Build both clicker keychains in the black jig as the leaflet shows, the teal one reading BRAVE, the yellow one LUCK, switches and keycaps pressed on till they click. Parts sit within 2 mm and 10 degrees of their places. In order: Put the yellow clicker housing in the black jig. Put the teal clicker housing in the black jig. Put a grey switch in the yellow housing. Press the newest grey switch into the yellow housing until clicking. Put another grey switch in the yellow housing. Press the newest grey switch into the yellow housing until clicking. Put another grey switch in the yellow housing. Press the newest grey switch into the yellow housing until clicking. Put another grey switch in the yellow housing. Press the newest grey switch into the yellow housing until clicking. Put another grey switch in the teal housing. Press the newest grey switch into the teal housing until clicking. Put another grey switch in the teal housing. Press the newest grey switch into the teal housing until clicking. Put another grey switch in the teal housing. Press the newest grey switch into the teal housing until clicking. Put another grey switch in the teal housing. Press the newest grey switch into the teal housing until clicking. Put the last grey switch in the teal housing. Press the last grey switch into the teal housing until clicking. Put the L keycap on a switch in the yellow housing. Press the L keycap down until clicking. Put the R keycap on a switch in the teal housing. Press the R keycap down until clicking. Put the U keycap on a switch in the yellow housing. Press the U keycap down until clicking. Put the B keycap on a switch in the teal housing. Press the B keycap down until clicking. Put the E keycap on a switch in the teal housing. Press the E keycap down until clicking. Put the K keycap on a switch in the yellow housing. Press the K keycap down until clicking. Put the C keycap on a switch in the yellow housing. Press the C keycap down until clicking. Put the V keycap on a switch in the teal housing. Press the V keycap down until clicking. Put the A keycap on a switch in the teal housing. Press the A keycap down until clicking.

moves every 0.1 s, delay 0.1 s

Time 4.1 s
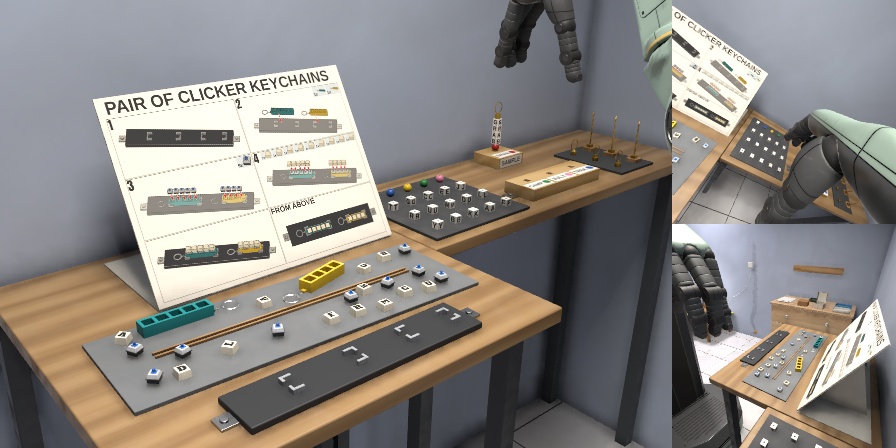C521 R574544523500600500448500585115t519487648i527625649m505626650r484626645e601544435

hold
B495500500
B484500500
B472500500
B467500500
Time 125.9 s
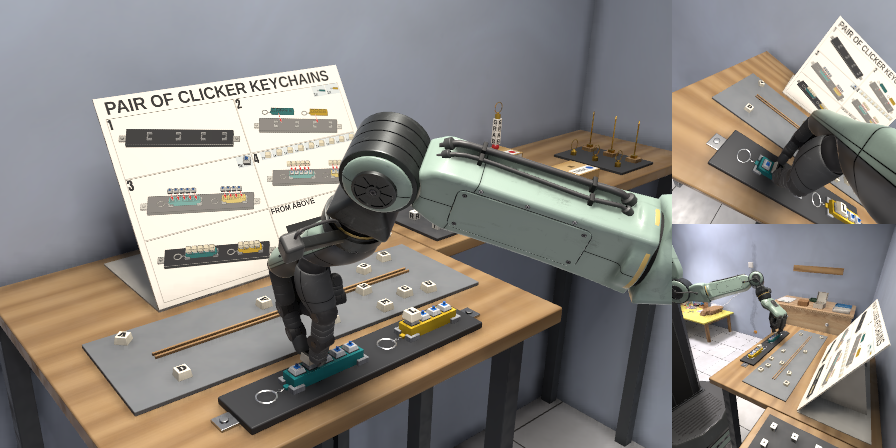C521 R495605429506600497443505582000t520543649i521572651m508552581r487550571e595558389

hold
Rt500499500i500501500
Rt500499500i500501500
Rt500497500i499503500
Rt500493500i499506500m500500503r500499503
Rt500494500i499504500m500499504r500499505
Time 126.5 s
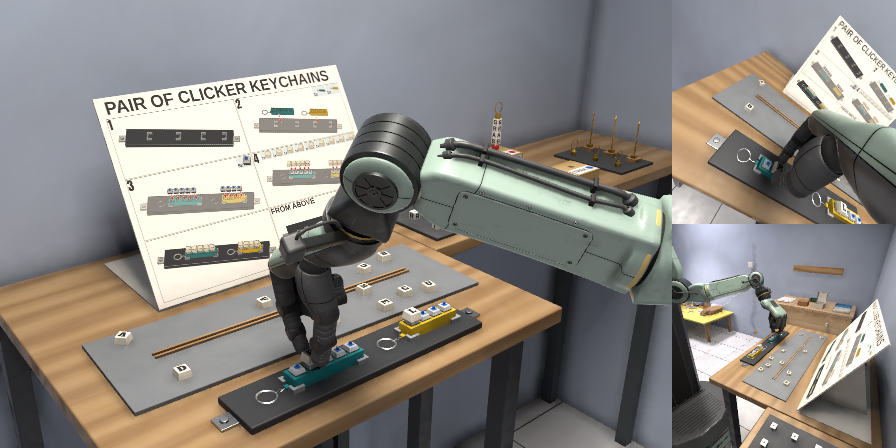C521 R495605429506600497443505582007t519538649i521576651m508552581r487549572e596558389

Rt500497500m500498505r500499506
Rm500499504r500500505
hold
R499499500m499501502r500500502
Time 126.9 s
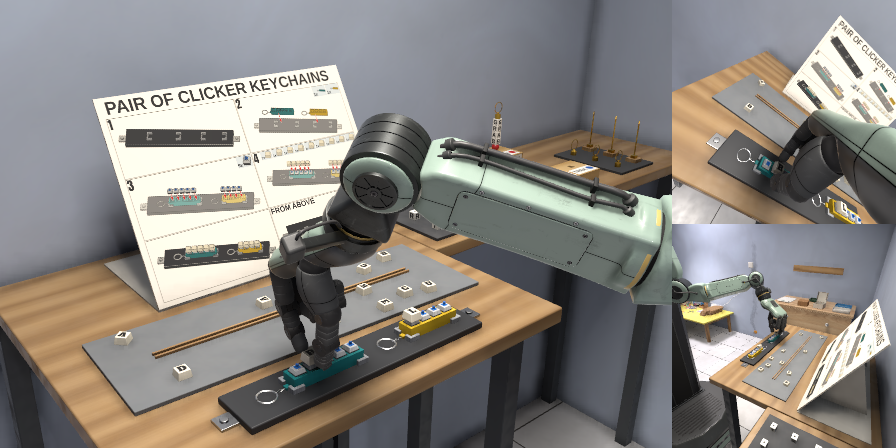C521 R495605429506600497443505582010t519535649i520578651m508551586r487549578e596558389

R499496501m499501502
R499493502
R497492507i500499500m500501502
R494493512
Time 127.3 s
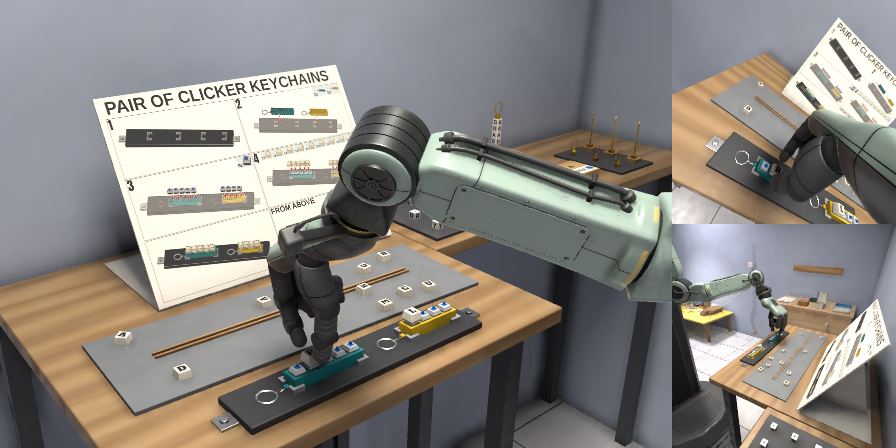C521 R494603429505600497443505582011t519535649i520578651m508552588r487549580e595558389

R494497513
R495501510
R497503506
R499505501
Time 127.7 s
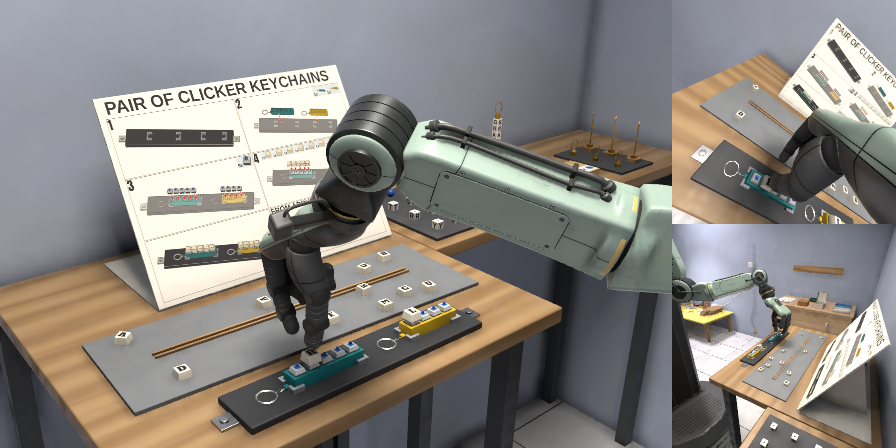C521 R492603434506600497443506582011t519535649i521578651m508552590r487549580e591557391

R501509500
R501512500
R501512499i500500499
Rt501500500
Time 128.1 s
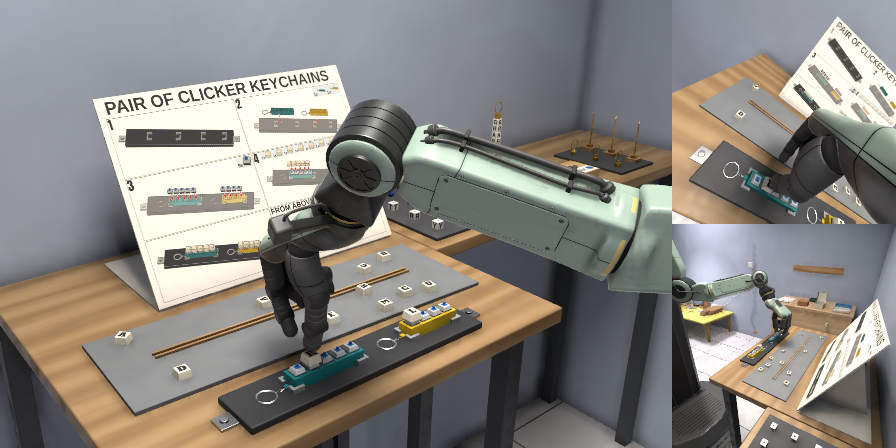C521 R491603434505600497442505582011t518535649i521577651m508552590r487549580e591557391

hold
R502511500
R502510500t503500500
R502503500
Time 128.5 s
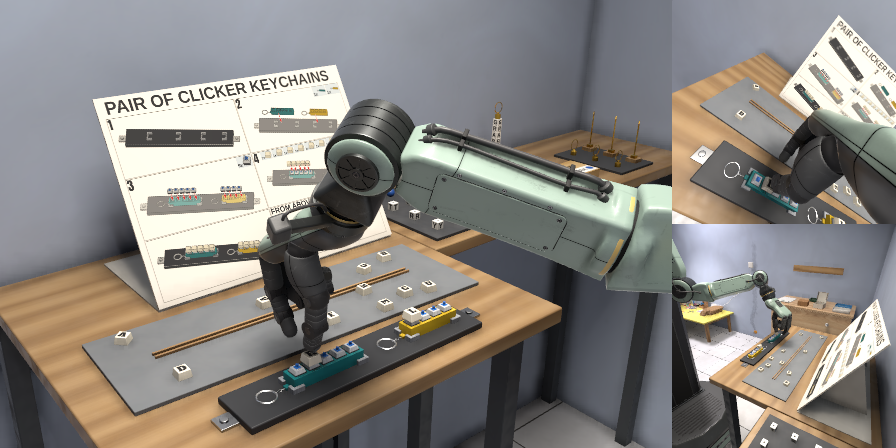C521 R491604434505600496442506582011t518535648i521577650m508553590r487549580e591557391

R503496501
R506494507502501501500t502499501
R513496515501502501500t500500501
R524499527501503501500t499500500
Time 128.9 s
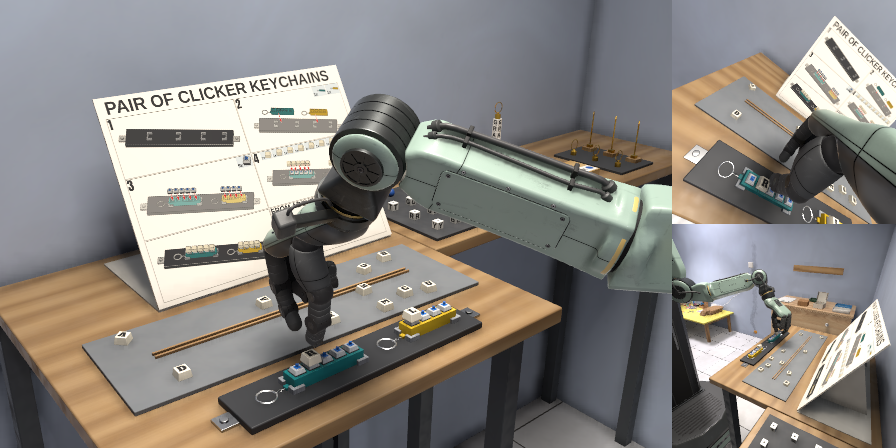C521 R493602437505600497443505582011t521535649i521577650m508553590r487549580e592558391

R533500538501504501500
R540500547501505501500t499500500
R544500553501506502500
R547502555501506502500
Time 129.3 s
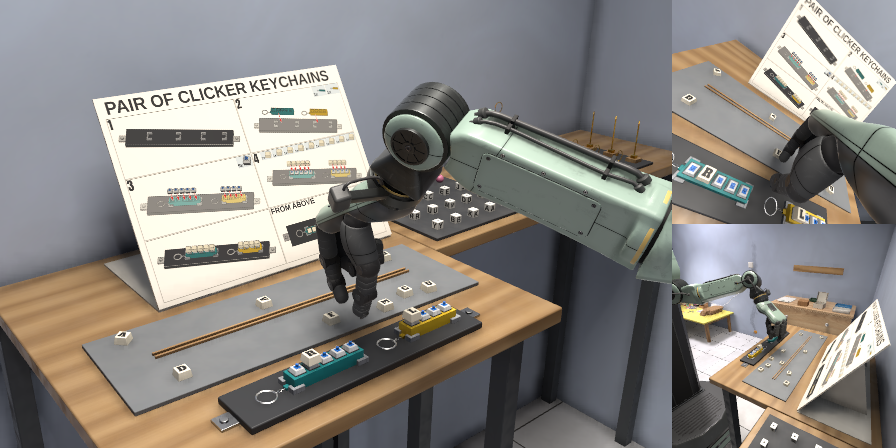C521 R511602458502600498450503586011t520535649i521577650m508553590r487549580e601559392

R547505553502506501500
R542508549502505500500
R536510543502505500500
R526509532502504501500
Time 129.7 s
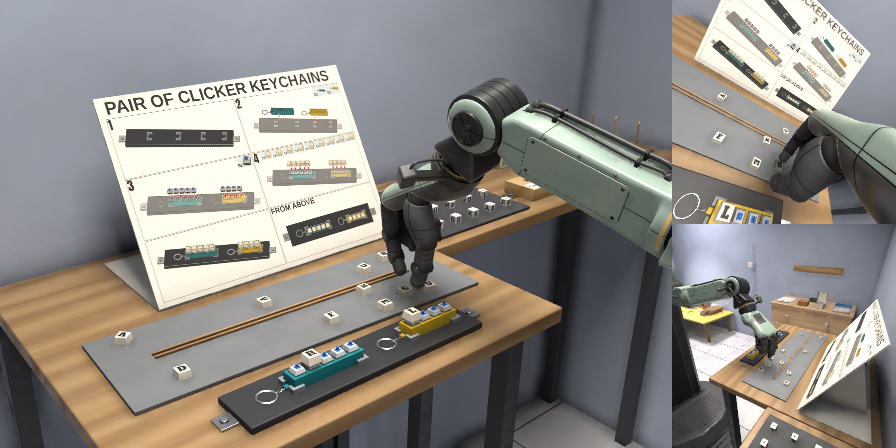C521 R529605480501600499457502590011t520535649i521577650m508553590r487549580e604559393

R517506520
R508503509
R502501502501501499500
hold
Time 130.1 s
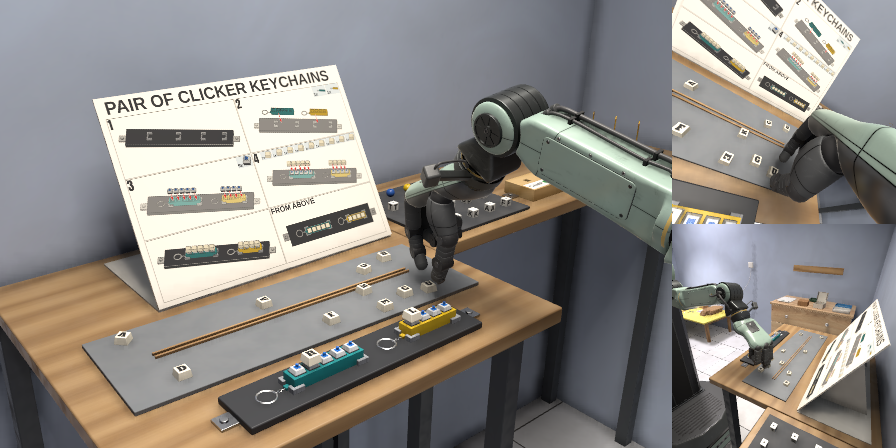C521 R534607485500600499458500591011t520535649i521577650m508553590r487549580e605559394

hold
R500505501
R500510500
R500511500
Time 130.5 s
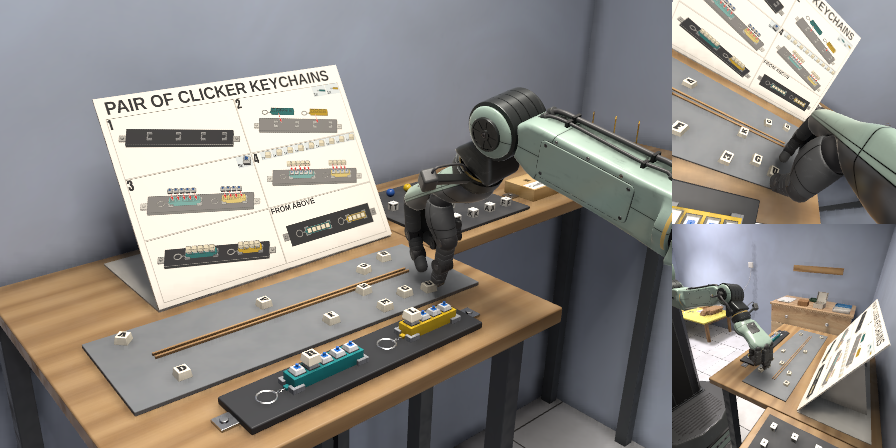C521 R534609485500600500459500591011t520535649i521577650m508553590r487549580e605559394

R500510500
R500507500
R500504500
hold
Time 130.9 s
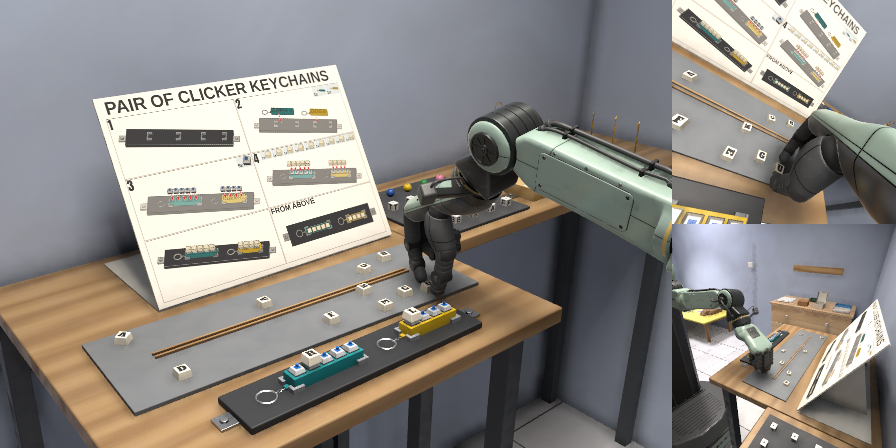C521 R534612485500600500459500591011t520535649i521577650m508553590r487549580e605559393

Rt500503500
Rt499506500i500497501
hold
Rt500507499i501495500
Rt500506500i501493500
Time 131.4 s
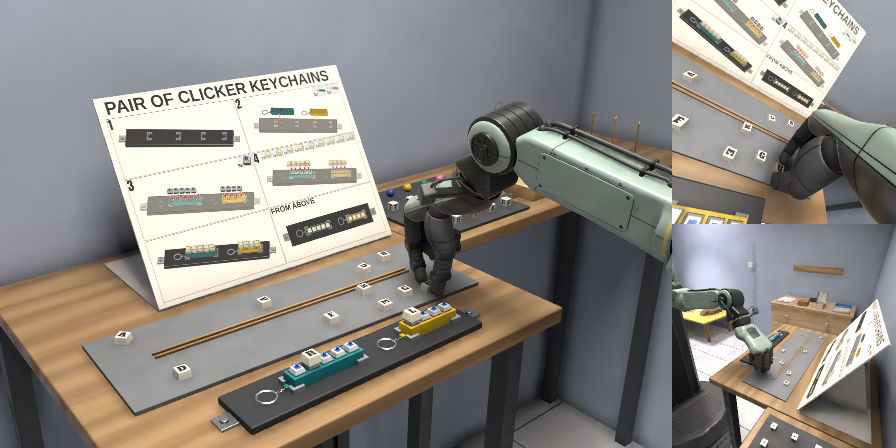C521 R534612485500600500459500591006t519539649i521576651m508553590r487549580e605559393

Rt500505500i501493500
Rt500499500
Rt501503498i501493497m500500499r500500499
Rt501505498i501492497m500499496r500500496
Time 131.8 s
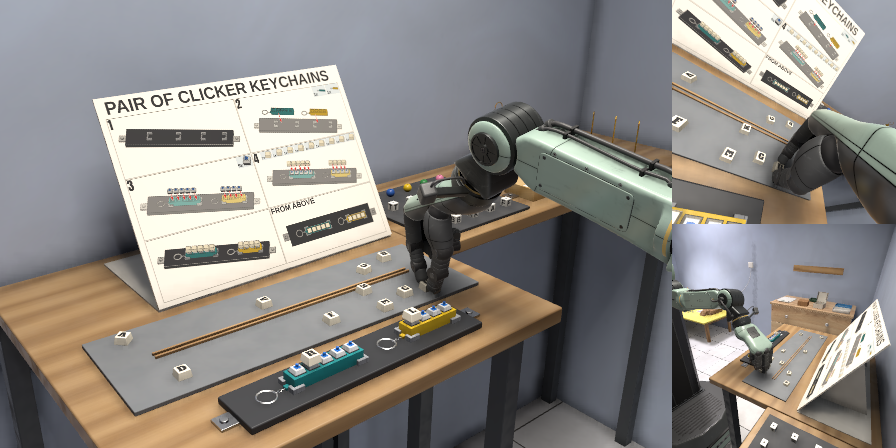C521 R534612486500600501459499591002t519542649i521573652m508553590r487549580e605559393

R500501499t501508498i501492497
R500498497i501493498m500500496r500500496
R499493490499499500500t500507499m500500496r500500497
R497489482499497500500m500500496r500501497
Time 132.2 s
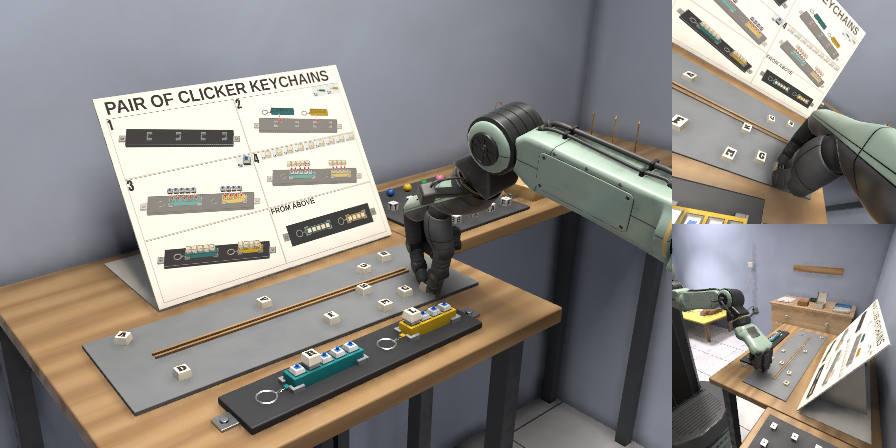C521 R534611484500600500459500591000t520542649i521571651m508552585r487549575e606559392

R494485470499495500500
R492482460499493499500t501507498m500501497r500501498
R491483456498493499500
R492487458498493499500
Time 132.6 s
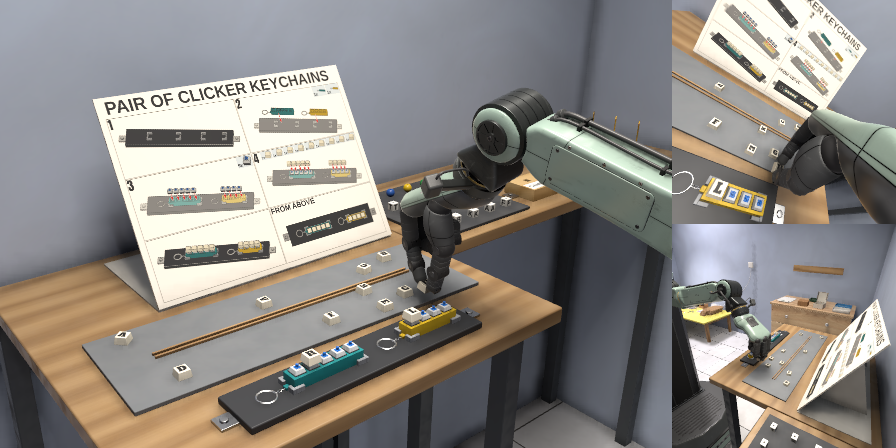C521 R531605472501600499452501588000t519542649i521571650m508552582r487550572e609560388

R494494466498494499500
R495500477498496500500
R497502489
R499501497499499500500
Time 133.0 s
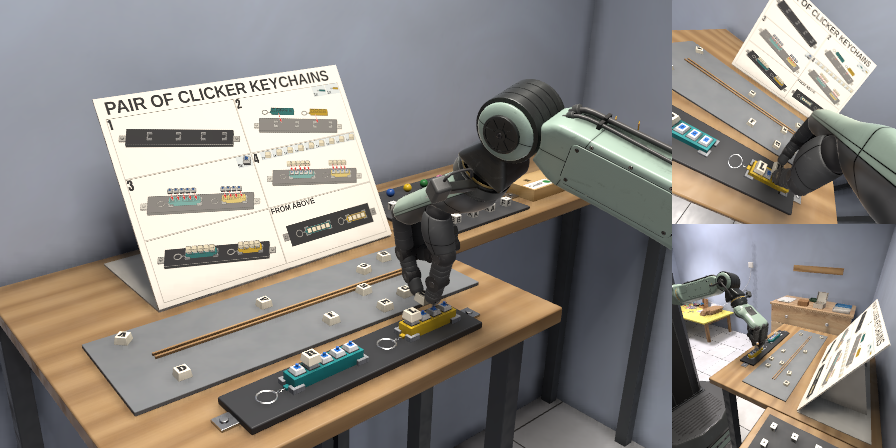C521 R529602457502600498445503584001t519542649i521571650m508553580r487550571e614560383

hold
R500500500
R500501500499500500500
R500503500498500498500
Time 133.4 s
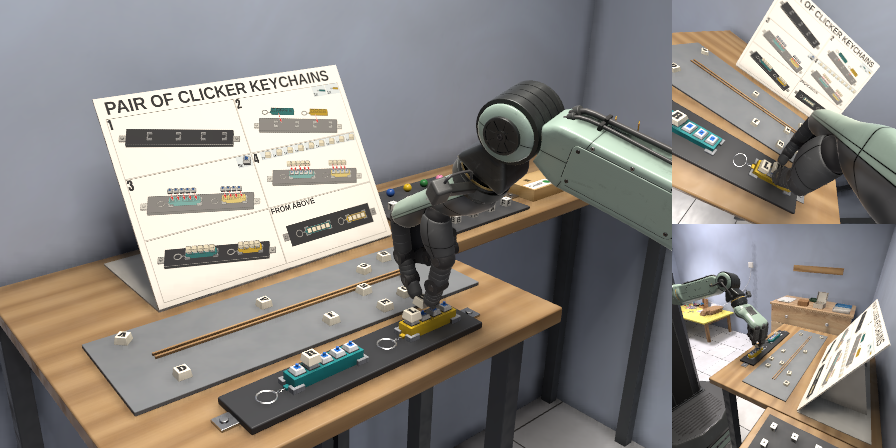C521 R529602457502600497445503583001t519542649i521571650m508553580r487550571e614560383

R500505500497500497500
R499505500
R500505501499500499500
hold
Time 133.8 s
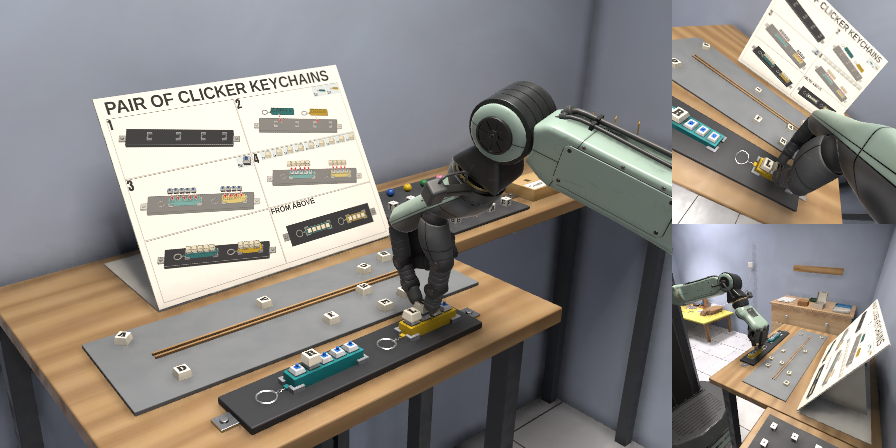C521 R529604456505600494445508583001t519542649i521571650m508553580r487550571e613560384

R500502500t501505498i501495499
Rt500502500i500498500
Rt500499500i500501500
hold
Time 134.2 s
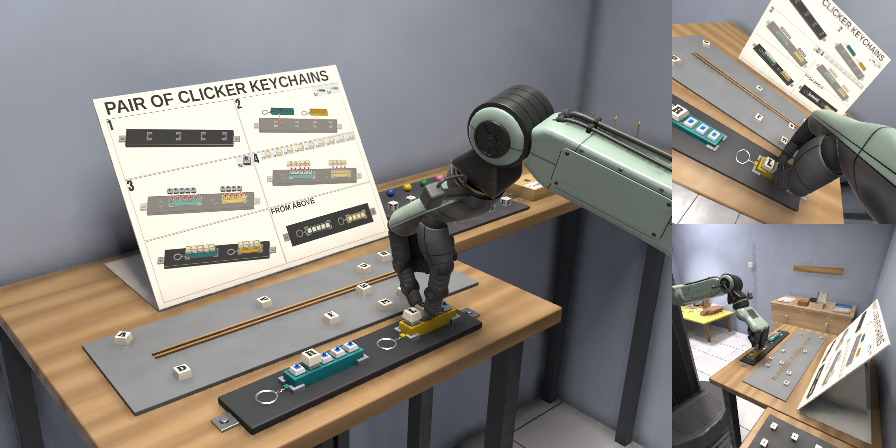C521 R529605457505600494445508583001t519542649i521571651m508553580r487550571e612560385

Ri500501500
Rt500499500i499501500
Rt500497500i499503500
Rt500492499i499507499m500500502r500499502
Rt500494499m500498504r500499505
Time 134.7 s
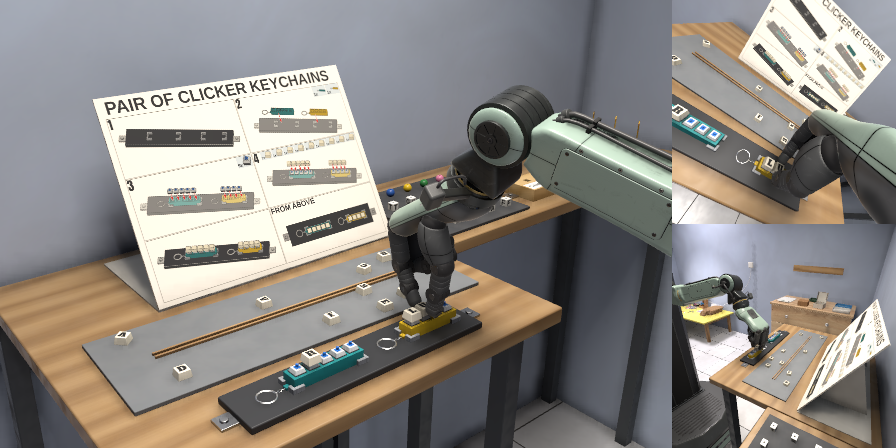C521 R529605456505600494445508583006t519539649i521574651m508553580r487550571e612560385

Rt501497500i500503500m500498505r500499506
R500499500m500498505r500500505
R500496500i500499500m500500503r500500503
R499493502m500500503r500500502
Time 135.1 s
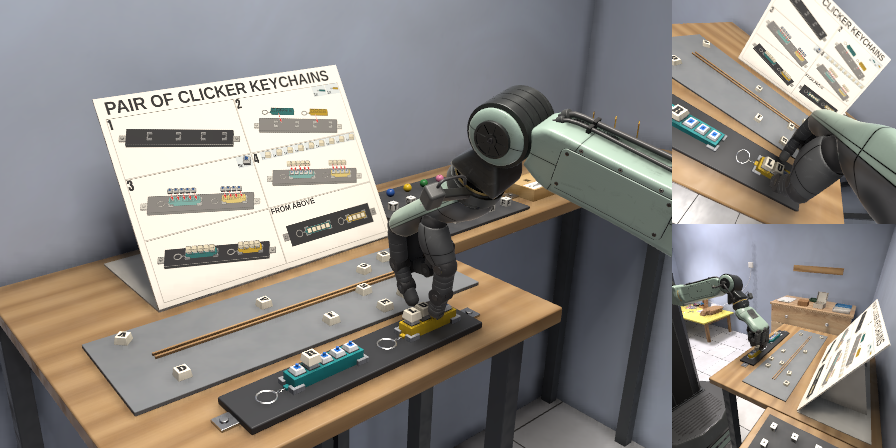C521 R529605456505600494445508583011t520534649i521579650m508551586r487549578e612560385

R496493507i500499500m500501502
R494494512m500501502
R494497512
R495500510m500501501
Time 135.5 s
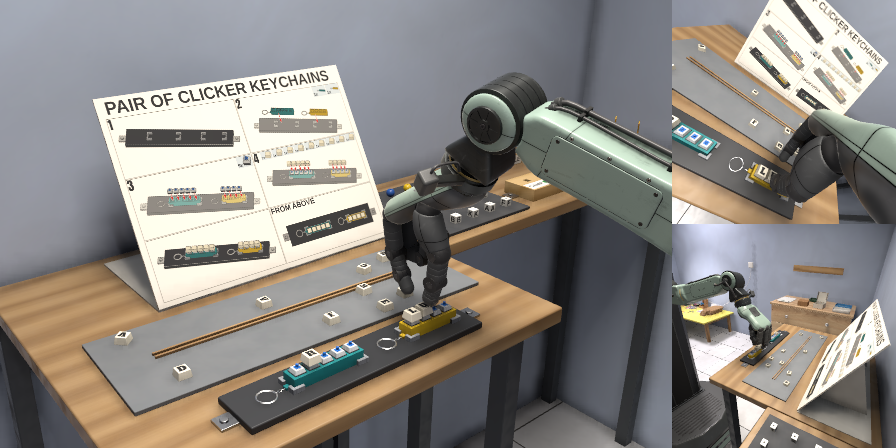C521 R527602460505600494445508583011t520534649i521578650m508552589r487549579e610560387

R498503505
R499506501
R500509500
R501512500
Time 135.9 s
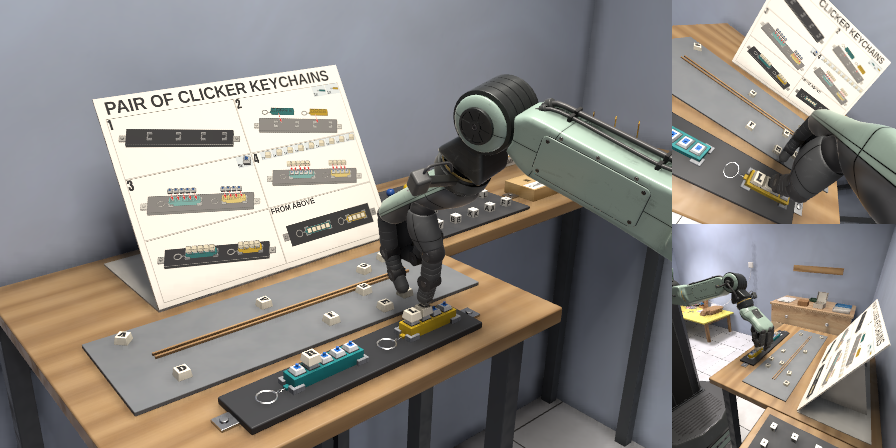C521 R526603462505600494445508583012t519533649i521578650m508552589r487549579e608560389

R501512500t500502500
hold
hold
R501503499t500504500
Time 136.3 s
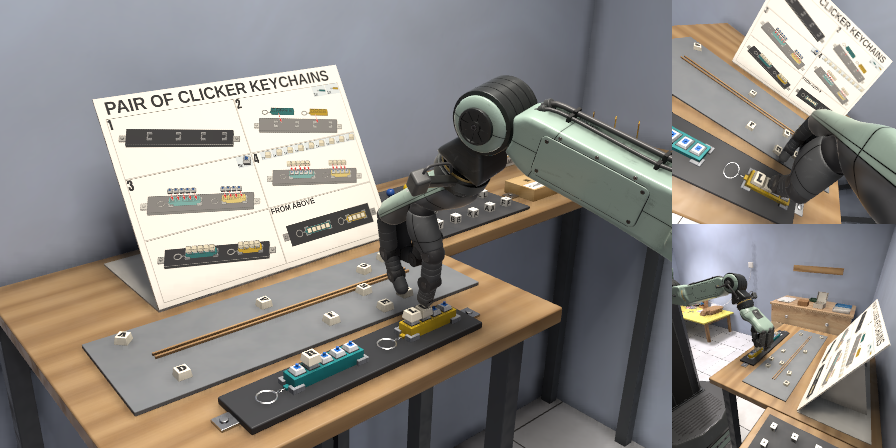C521 R526604462505600493445509583013t519532649i521578650m508552589r487549579e607559389

R501496500501499500500t500504499
R499495509502494501500t500503499
R498497519502487501500t500500499
R497499528501480501500t500499500
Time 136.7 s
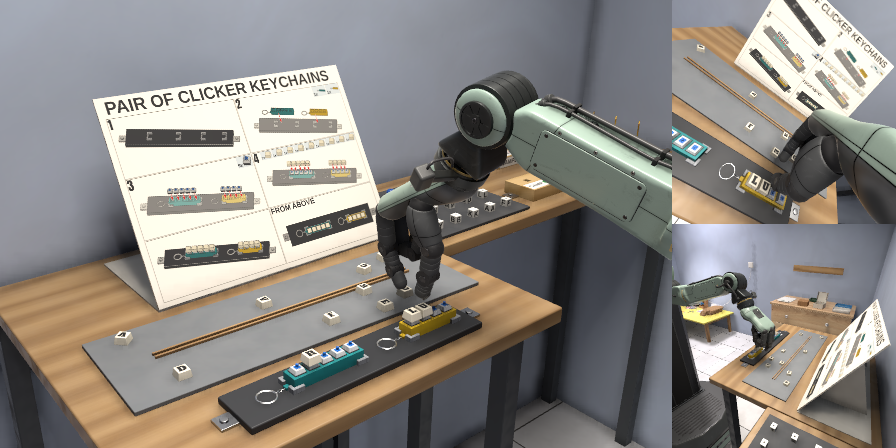C521 R525603466506600495437508577009t520537648i521578650m508552589r487549579e606560391

R495499535501476502500
R495500539501475502500
R495501540501474502500
R495502539501473502500
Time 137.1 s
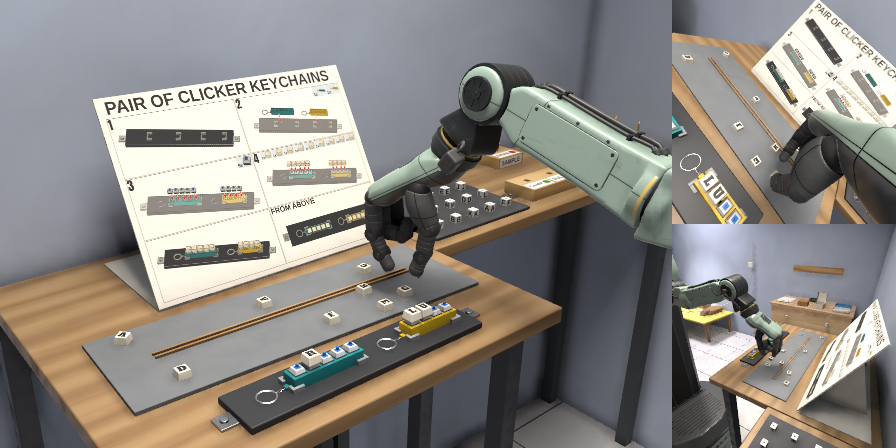C521 R523603483505600497412506548011t519535648i521578650m508552589r487549579e598557405

R495502539501473502500
R496503535501476502500
R497504530501480502500
R497505527500482502500
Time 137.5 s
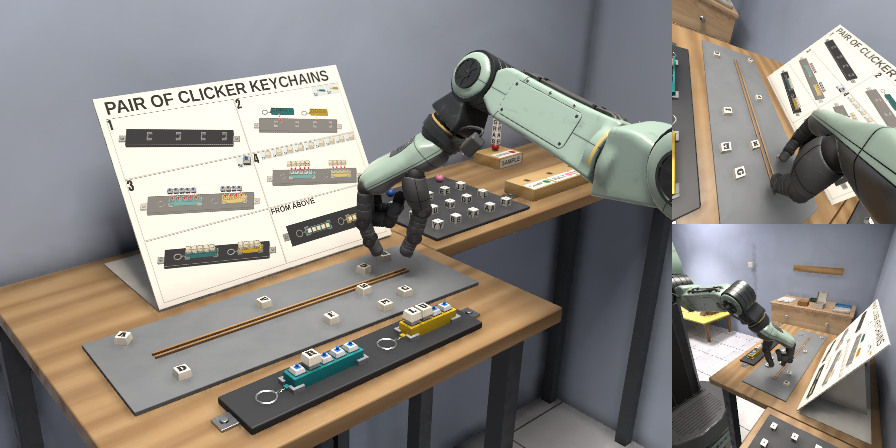C521 R521604497503600500401503516011t519535648i521578650m508552589r487549579e592552420

R497504527500482502500
R497504525500483502500
R497505523500485501500
R498503515500490501500
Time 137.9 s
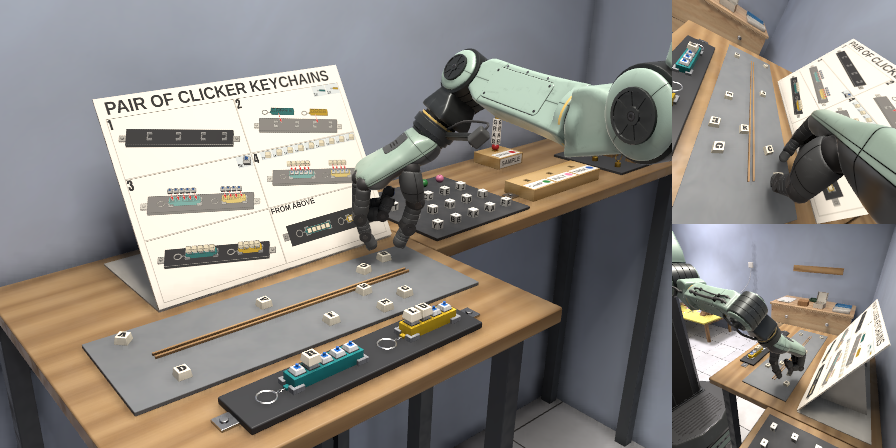C521 R519607508500600499401500489011t519535648i521578650m508552589r487549579e586541438

R499500506
R500500500501499500500
hold
hold
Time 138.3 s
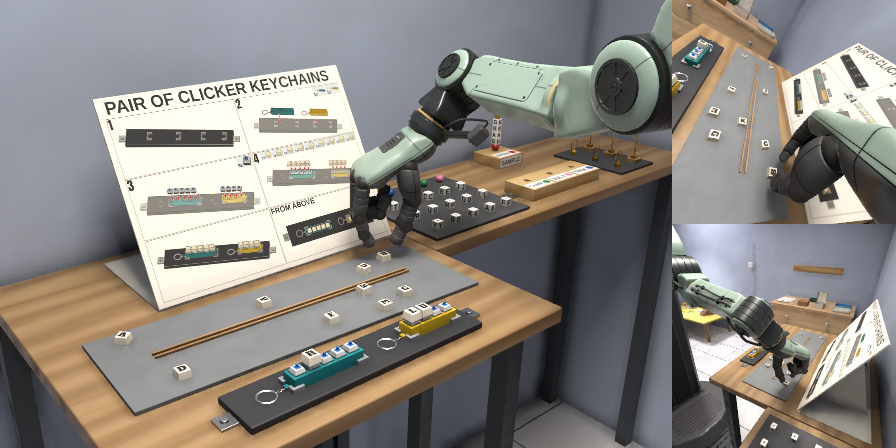C521 R519607511500600500402500482011t519535648i521578650m508552589r487549579e584536445

R500504500
R501509500
R501511499
R500510500
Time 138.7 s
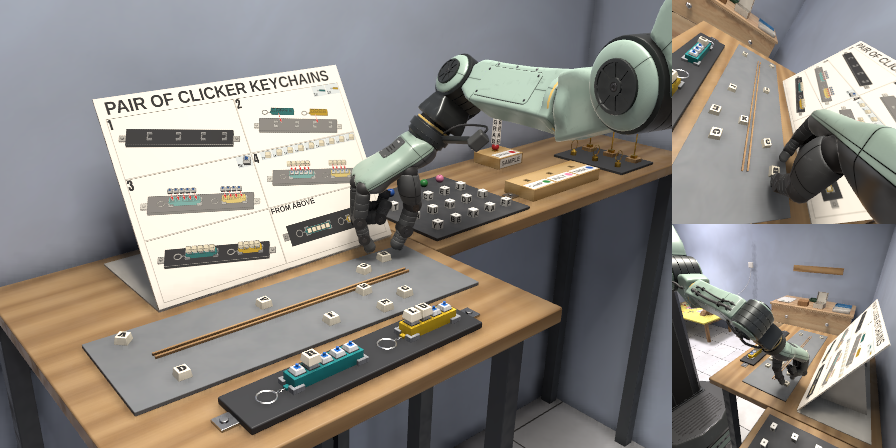C521 R519610511500600500402500482011t519535648i521578650m508552589r487549579e584536445

R500507500
R500504500i500499500
R500503500t500503500i500495500
Rt500504500i500494500
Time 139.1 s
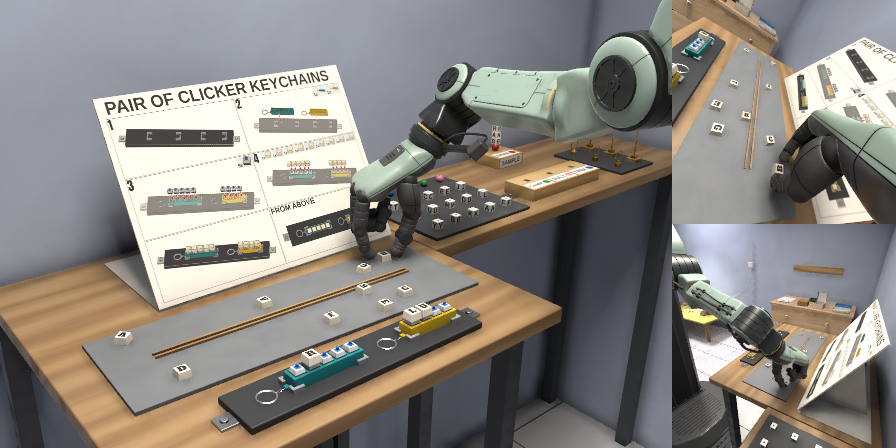C521 R519612511500600500402500482010t519535648i521577650m508552589r487549579e584535445

Ri501494500
Rt500504500i501492499
Ri501491499
Rt500503500i501491499
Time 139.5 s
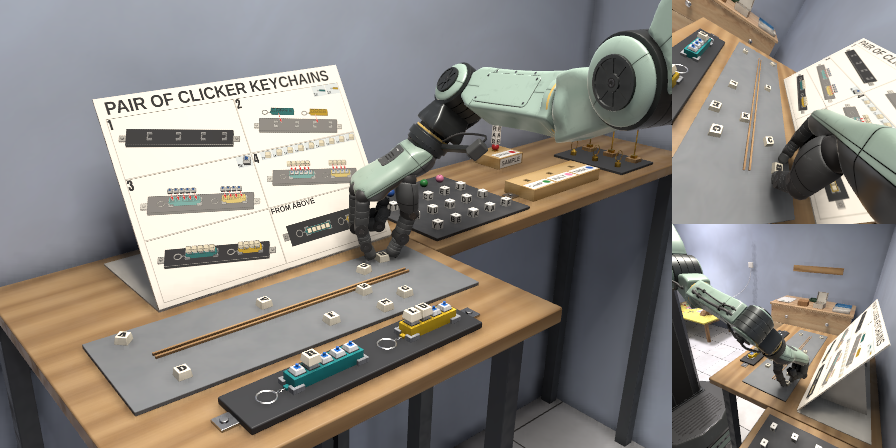C521 R518612511499600500402499482003t520540648i521573651m508552589r487549579e583535446

Rt500501500i501495499
Rt500504498i501492497m500500497r500500498
R501502500i501493497m500499496r500500496
R501499500t500506499i501491498m500500496
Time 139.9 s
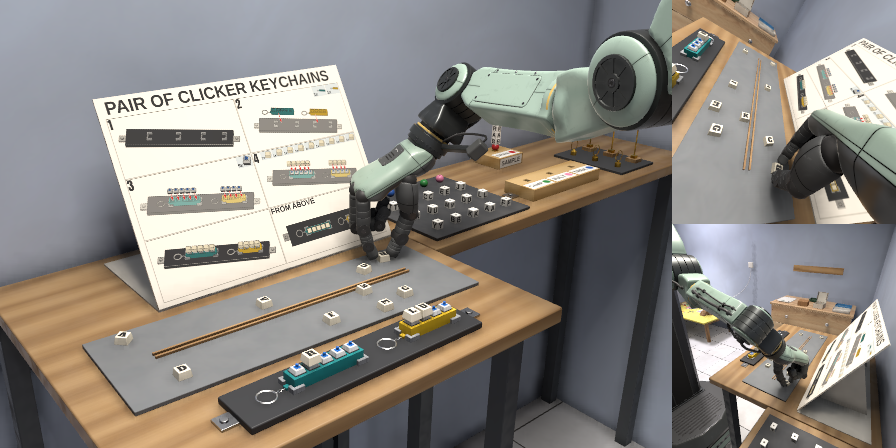C521 R518612511499600500402500482002t520540648i521570651m508552587r487549577e583535446

R501497498500501499500i501493498m500500496r500500496
R499495496500503500500t500507499m500500496r500500497
R495493491500507500500m500500496r500501497
R491492484500513499500
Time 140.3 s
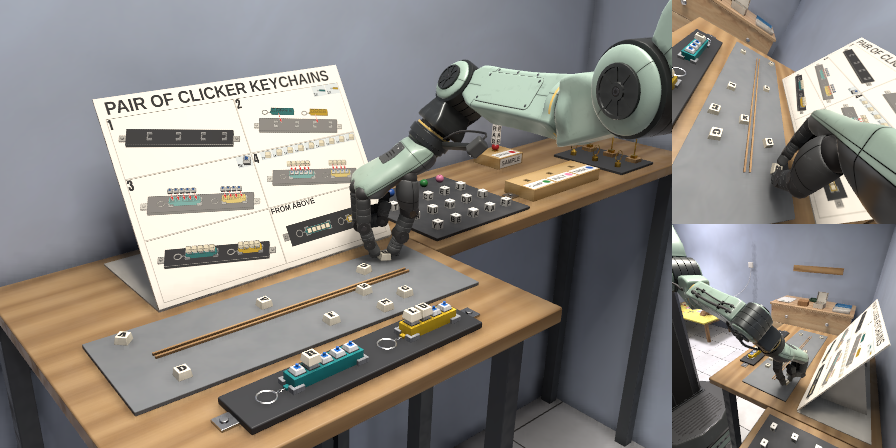C521 R518610509500600500401500488002t520540649i521569650m508552582r487549573e585538441

R488493479500518499500
R487494475500521500500
R485496471500523500500
R484497470500525500500t501507498i501495499m500501499r500501499
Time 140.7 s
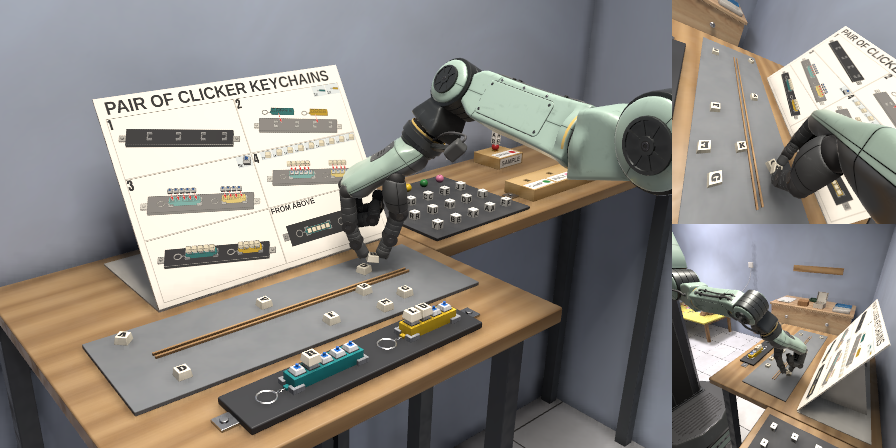C521 R513607500501600500401501515002t520540649i521569650m508552581r487550572e587546429

R484498471500525499500
R485499472500523499500
R485500474500522500500
R486500474500522500500t499501500i500497499
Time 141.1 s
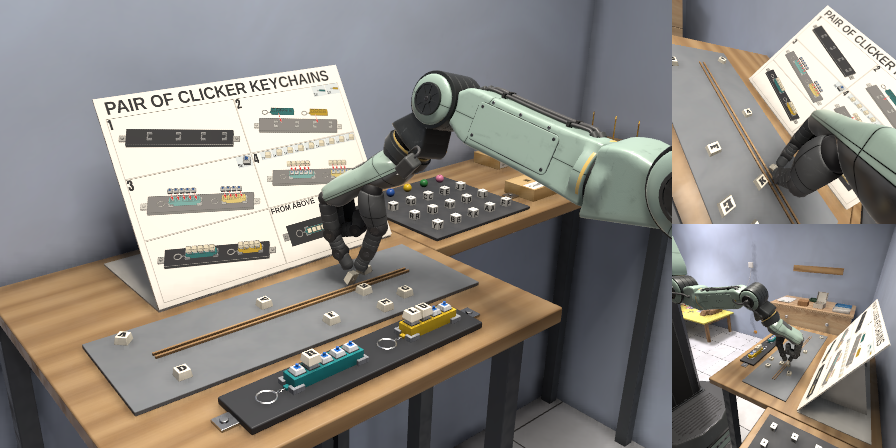C521 R506606487502600499413502549000t521546647i522565650m508553580r487551571e589553413

R486500473500522500500t499496502i500502501m500499510r500498508
R490500483500515500500t499500501i500499501
R496500494t500503501i500498501
Rt500505500
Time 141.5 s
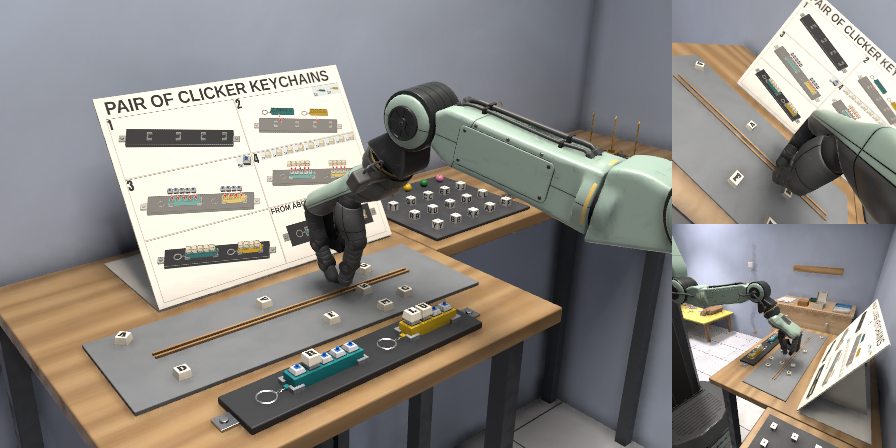C521 R502606478502600499429502570000t520545649i522565651m508552589r487549578e590556404

R500500501500500500500t500503500r500500501
R500496500t500497500i499506500
R500489499t500493500i499508500
R500479500t500490500i500507499
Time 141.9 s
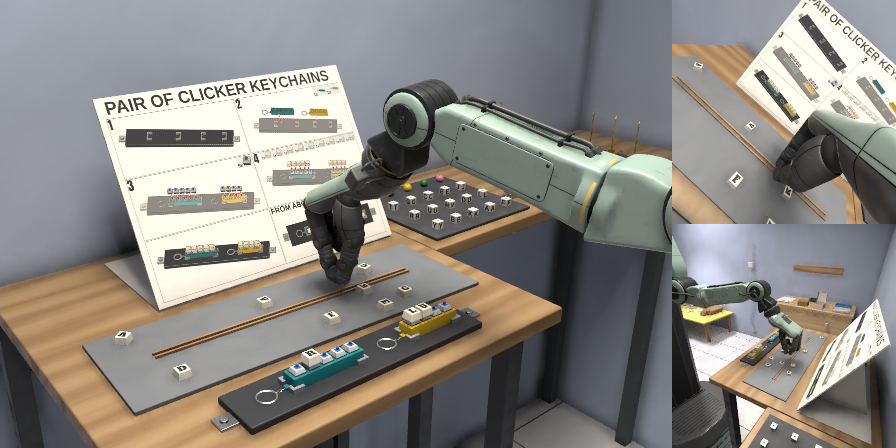C521 R502604478501600499429502570000t520544649i522567651m508552590r487549580e590555404

R500470501500500501500t500491500i499512499
R500466501i499509500
R501465500i499506500
R500470500500500500500
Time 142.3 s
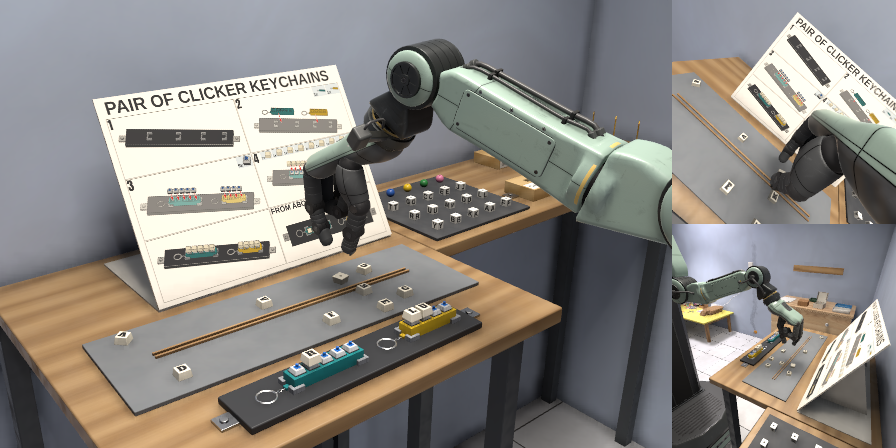C521 R502590478500600499429500570010t520536649i521577650m508552590r487549580e589555406

R500478500
R500488500
R500495500
hold
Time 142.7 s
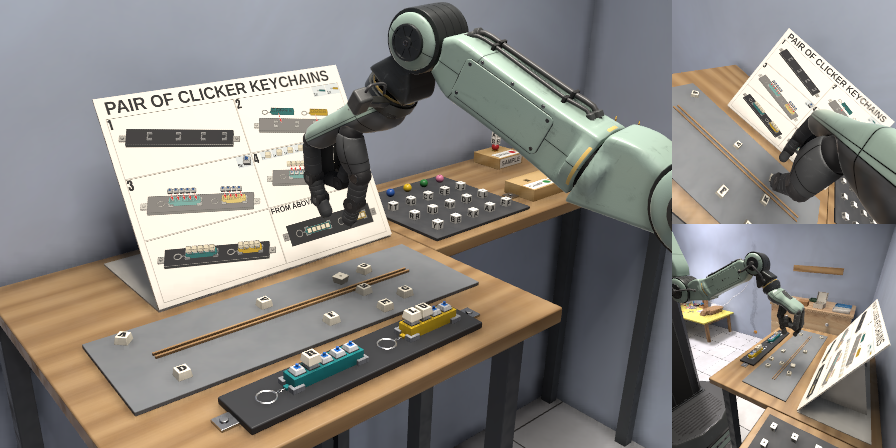C521 R502583478500600500429500571010t520535649i521578650m508552590r487549580e587554407

hold
R500500502499504501500
R500501504498510503500
R501506506496518505500
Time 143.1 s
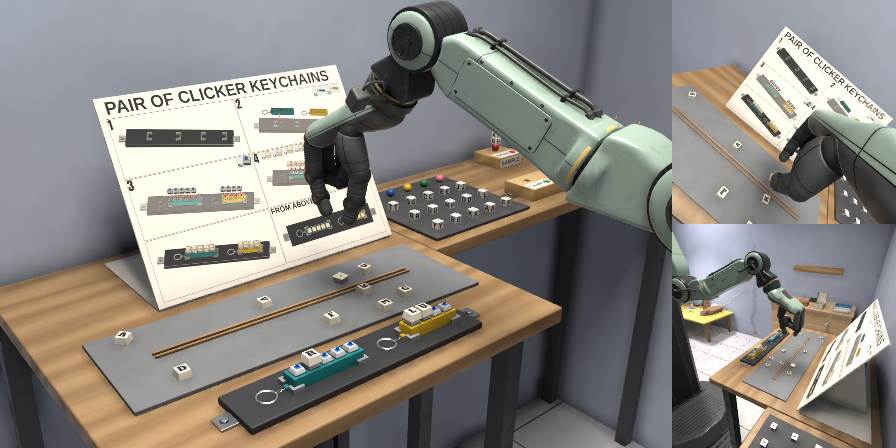C521 R502583479499600498432500574010t520535649i521578650m508552590r487549580e587554407

R503511507495526507500
R504514508495530508500
R503516509496531509500
R503517509497531510500
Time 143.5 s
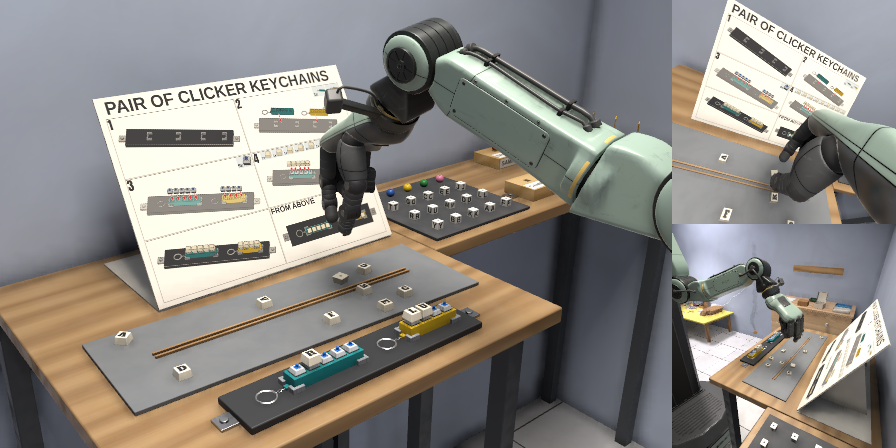C521 R502588482486599494466501594010t520535649i521578650m508552590r487549580e588555405

R503518508498531511500
R503518507499530510500
R503517506501529510500
R502517506502529510500
